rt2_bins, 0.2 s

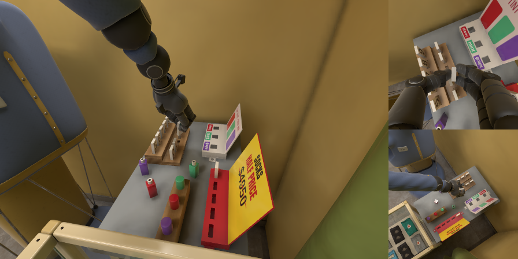R 549 239 988, -2 47 -88, 96 -22 -14, 4, tips 0 -13 176, 15 14 178, -15 14 178. Camera 792 -251 1308, -30 78 -54, 94 35 -2

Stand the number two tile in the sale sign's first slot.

0 139 118 129 131 131 78 255 128 128 128 128 128 128 128 128 128
